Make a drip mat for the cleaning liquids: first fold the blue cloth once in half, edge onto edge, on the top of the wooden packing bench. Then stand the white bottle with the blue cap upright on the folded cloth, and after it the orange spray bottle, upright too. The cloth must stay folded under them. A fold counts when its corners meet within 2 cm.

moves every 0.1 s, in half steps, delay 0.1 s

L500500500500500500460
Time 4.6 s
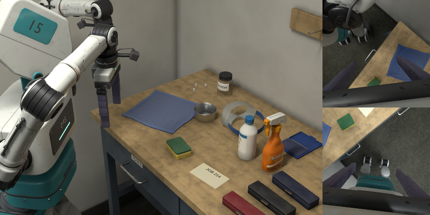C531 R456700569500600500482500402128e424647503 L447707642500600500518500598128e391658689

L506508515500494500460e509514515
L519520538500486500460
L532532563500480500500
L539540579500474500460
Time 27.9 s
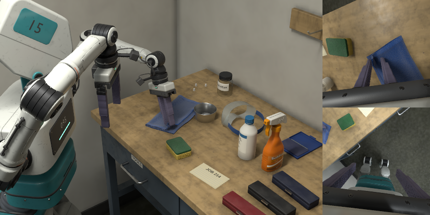C531 R456700569500600500482500402128e423646503 L503767654519594472448534579028e424697707

L505432494494494501540
L507442491490488503540
L509462489485480503540
L507482491479472504540
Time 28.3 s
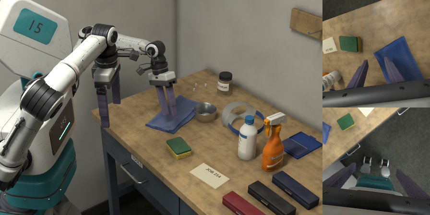C531 R456700569500600500482500402128e423646503 L505753652520593468443538573068e423694707

L505492491478470505540
L506494492478470505540
L507494491478470505526
L507494491476472504500e503620500
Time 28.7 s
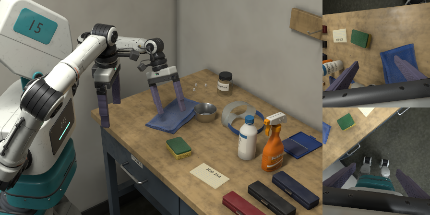C531 R456700569500600500482500402128e423646503 L506751650525587458427546551128e422709709

L509496492478472503500e507608491
L508498493478470505500e497578490
L509494492478470505500e495558491
L512494491478470505500
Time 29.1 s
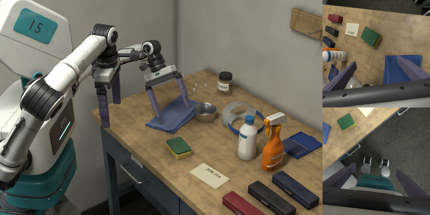C531 R456700569500600500482500402128e423646503 L508749648533580450417550525128e422728707

L513496490479470504500
L514494488479470504500
L516494487478472505500
L518494486476472504500
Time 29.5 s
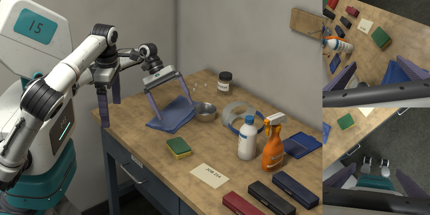C531 R456700569500600500482500402128e423646503 L511748646542572446413549497128e420736705

L520492485478470503500
L522492485479470504500
L525490481478470505500
L530490478476470504500
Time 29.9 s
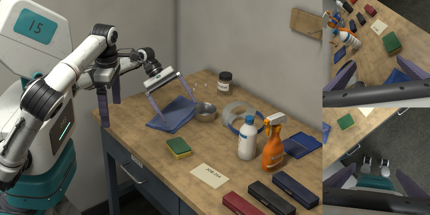C531 R456700569500600500482500402128e423646503 L516747643553565445415543469128e419741704

L537488473478470503500
L540486468478472503500
L544486463476472504500
L548486462478470505500
